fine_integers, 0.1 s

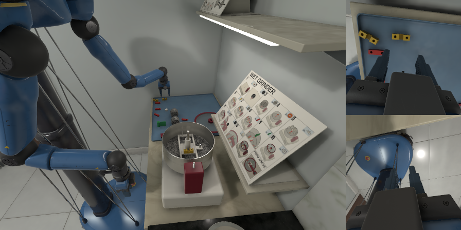R 205 -216 38, -1 0 -100, 0 -100 0, 26. L 417 601 85, 3 17 -98, 100 -8 2, 57. Base. Camera 409 -620 758, 4 80 -59, 100 -8 -4
20515,-21592,3840,31406,-18,-89,2560,41730,60067,8462,-22274,-20538,-2166,5732,0,0,0

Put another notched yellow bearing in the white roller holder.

20448,-21639,3859,31404,-18,-80,2560,41154,63456,7430,-21361,-21274,-1889,5732,-12,3,2
